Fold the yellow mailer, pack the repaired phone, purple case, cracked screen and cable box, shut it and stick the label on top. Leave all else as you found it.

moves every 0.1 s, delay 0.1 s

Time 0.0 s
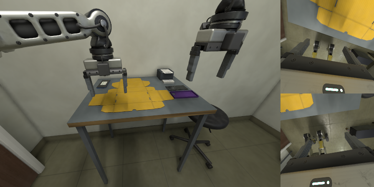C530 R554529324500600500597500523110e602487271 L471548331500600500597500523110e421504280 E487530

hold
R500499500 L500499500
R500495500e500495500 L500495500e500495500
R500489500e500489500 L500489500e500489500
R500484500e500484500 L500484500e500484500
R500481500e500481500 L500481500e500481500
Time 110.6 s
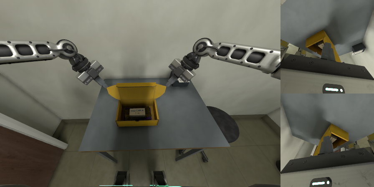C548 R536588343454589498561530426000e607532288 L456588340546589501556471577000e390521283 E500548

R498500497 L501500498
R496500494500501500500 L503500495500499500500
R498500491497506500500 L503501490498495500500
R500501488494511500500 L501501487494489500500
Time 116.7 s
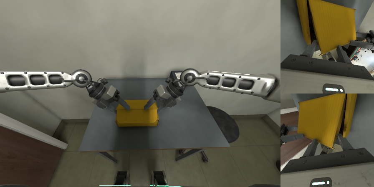C548 R514599311442580485579560512068e608543286 L480599310560579487579439492065e389533282 E500548

R499500501
L499502499500500501503
hold
L500501500500500500497
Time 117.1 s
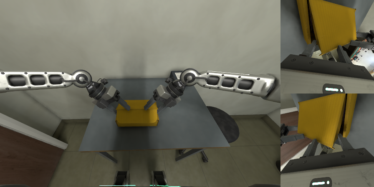C548 R514599311442580484579560512068e608543286 L480599310559580487579440492069e389533282 E500548

hold
hold
R507497509500501499500 L497501500
R512496518501502495500 L494501500
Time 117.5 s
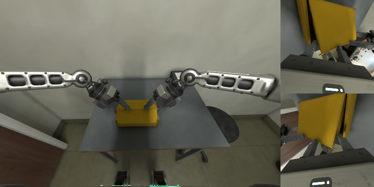C548 R514599311442580484579560512068e608543286 L480599310559579487579439492066e389533282 E500548

R506500524503505481500 L495501500e499496499
R496505527506508466500 Le501496501
R494508530509510458500
R496510529511510459500 L498500500500498501500
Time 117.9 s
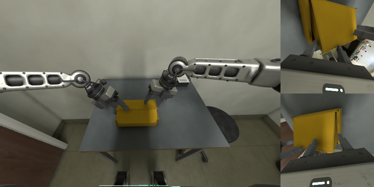C548 R515600322473596494596528507068e599536295 L479599310559579487579439492066e388532281 E500548

R498509520509507471500 L494494497499489503500
R498508510505503484500 L490488492498481505500
R499505504502501493500 L492487484499483507503
L497489479501491509500
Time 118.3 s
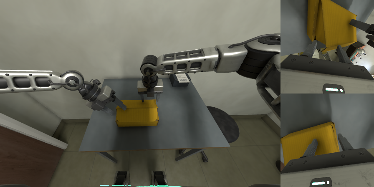C548 R514603330510599505599490499068e576530306 L476596307557582496582444508066e385529278 E500548

L502493476504501510500
L506496475506507510500
L505498483504506507500
hold
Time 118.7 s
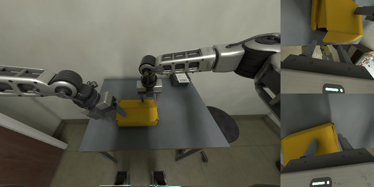C548 R514603330511599506599489499068e574529306 L477593298546589501589454505069e386523277 E500548

hold
hold
L513504494499500504460e517493519
L525508488499500509460e536489537
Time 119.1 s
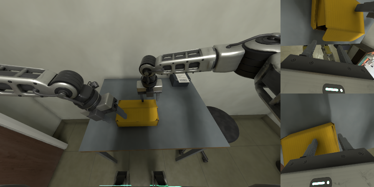C548 R514603330511599506599489499068e575529306 L478593297543590501590457503069e387522278 E500548

R500502499 L531510486500500511460e550490543
L529512488500500511464
L519518496500500507500
L508522505
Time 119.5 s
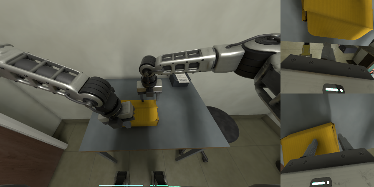C548 R514603330510599506599490499068e574530306 L490598291528596500596472502000e406519295 E500548

L501520511
L500516513
L500514513
L499513513500500500500
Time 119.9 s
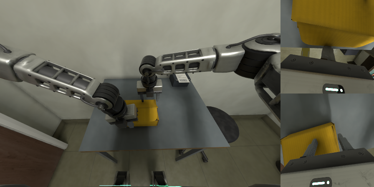C548 R514603330510599506599490499068e574530306 L491607296528596500596472503000e410524299 E500548

L499511514
L499508514
L500504513
L500501511
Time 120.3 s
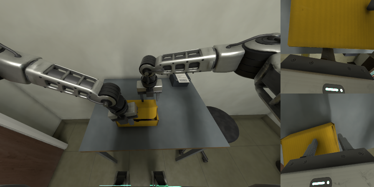C548 R514603330510599506599490499068e574530306 L491611301527596500596473503000e411527299 E500548

R500505497
R499508495
R499511493 L500500503
R499513493 L501500502
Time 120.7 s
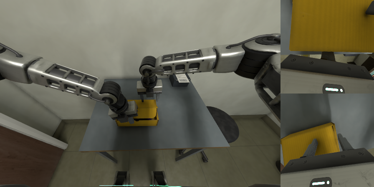C548 R514604330510599506599490498067e575530306 L491611302527596499596473503000e411527300 E500548

R499514493 L501500500
R499514494 L500499497
R500518493 L494496491e496493497
R500521492 L487491488e487491492
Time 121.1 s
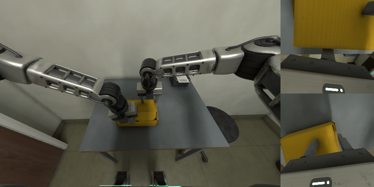C548 R513605329509599507600491498066e575531306 L490611301527596500596473503000e411527300 E500548

R500524492 L476484489e474489483
R500527492 L465479493e463485473
L457476498
R500526493 L454476503
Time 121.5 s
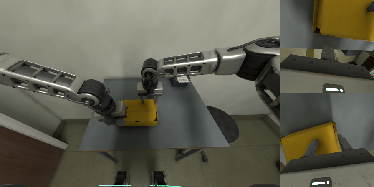C548 R513605330507599508600493498066e576531306 L481604297527596501596473503000e400521293 E500548

R500518492 L457481508
R500510492 L465486510
R500508492 L480492507
L493497502
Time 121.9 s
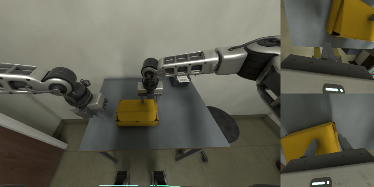C548 R514605329508599507600492498067e577531305 L462595299528596501596472503000e384519274 E500548

hold
L500500501
L503501500
L515507497
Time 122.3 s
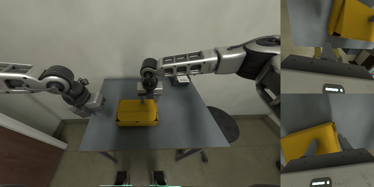C548 R514605329509599507600491497067e576530306 L462595299527596500596473503000e383519273 E500548

L529513494e525497531
L539516492500501500500
L542518492
L538518496
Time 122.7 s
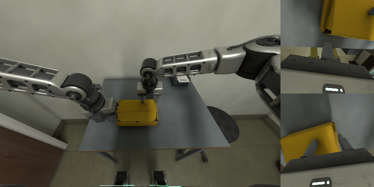C548 R514605329509599508600491497067e575530306 L473600297527596500596473502000e392518284 E500548

L533518500
L527519505
L522519508
L513512510e515506509
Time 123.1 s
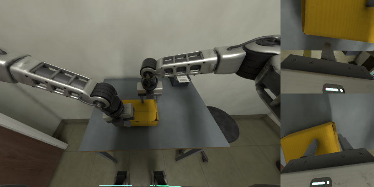C548 R514605329509599507600491497067e575530306 L489609297527596500596473502000e407524297 E500548

L504504510e505499503
L499500509
L499500508
L499500508
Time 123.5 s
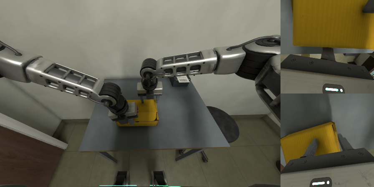C548 R514605329509599508600491497067e575530306 L491611301527596500596473502000e412525300 E500548

L499500508
hold
hold
hold
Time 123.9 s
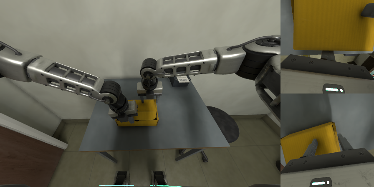C548 R514605329509599508600491497067e575530306 L491611303528596499596472502000e411525300 E500548

R500504496497498498500 L499499505501500500500
R500499499497499498500 L498498506
R499498500 L498498505
L499499503
R500503499 L500500502
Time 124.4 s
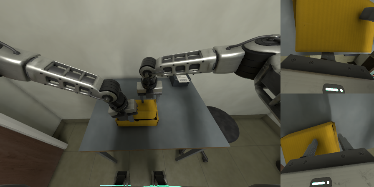C548 R514604329510599506599490497068e575530306 L491610304528596500596472502000e411525299 E500548

R500506498
R501509497
R501510498500500500500 L500501500
R501510498 L500500499
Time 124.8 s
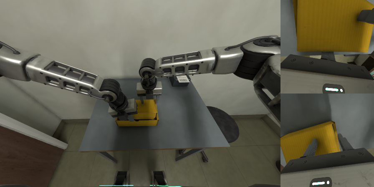C548 R514605328510599506599490498068e575531306 L490610304527596500596473502000e411525299 E500548

R501510498
L500499501
hold
hold
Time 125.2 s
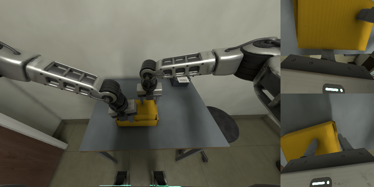C548 R514606328509599506600491498067e575531306 L491610304527596500596473502000e411525300 E500548

hold
R501508499 L500500498
R501509498 L499499494
R501510499 L494497490
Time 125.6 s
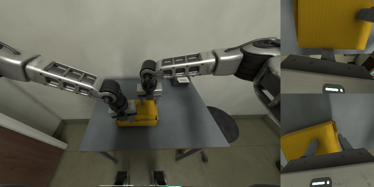C548 R514607328509599506600491498068e575532306 L491610303528596500596472502000e411525300 E500548

R501510499 L487493487
R501511500 L476486488
R501511500 L465479493
R501508500 L458476498
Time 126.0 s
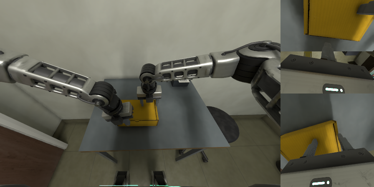C548 R514610327510599505600490498068e574533306 L485607298528596500596472502000e404523295 E500548

R501507500 L455477502e459487458
L459481507499501500500
L466486509
L480493507
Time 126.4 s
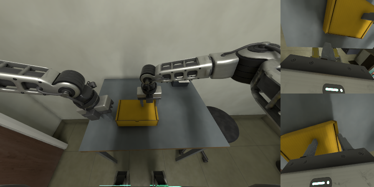C548 R514611328509599506600491498067e575534306 L466597299528596500596472501000e387518278 E500548

L493498503
hold
hold
hold
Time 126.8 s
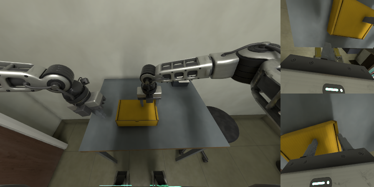C548 R514611327509599506600491498067e575534306 L461595300528596500596472501000e383518273 E500548

hold
L500501502
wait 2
L499500501
hold
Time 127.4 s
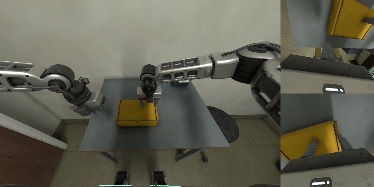C548 R514611327509599506600491498067e575534306 L461595301528596500596472501000e383518274 E500548

hold
R501490500500500498460e498490501
R502474501500501499460e504482499
R509468506505506504474e519481494
